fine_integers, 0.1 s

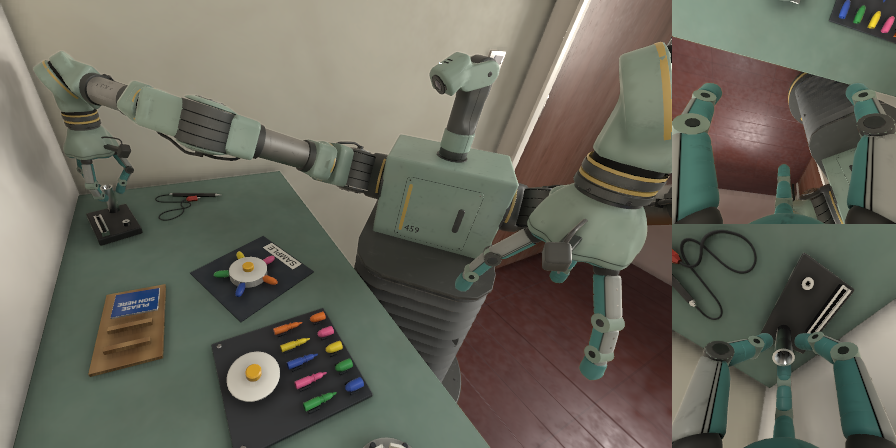R 320 -724 924, 0 0 -100, 87 -50 0, 30, tips 0 -23 146, 19 12 147, -20 12 146. L 438 112 1056, 0 0 -100, 0 -100 0, 142, tips 0 82 147, 71 -41 147, -71 -41 147. Base. Camera 770 -53 1324, -80 -22 -57, -32 94 10
32000,-72403,92406,27175,15750,30,2985,0,-2323,14642,1934,1176,14672,-1973,1164,14609,43837,11250,105606,-31410,-13,32,14210,0,8201,14657,7109,-4106,14652,-7108,-4105,14653,0,0,0

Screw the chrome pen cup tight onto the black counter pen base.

32080,-72306,92423,21142,23144,49,3052,0,-2278,14617,1890,1151,14603,-1949,1164,14593,43839,11251,105600,-31422,-11,38,14210,0,8202,14656,7110,-4107,14652,-7110,-4106,14652,-5,12,3
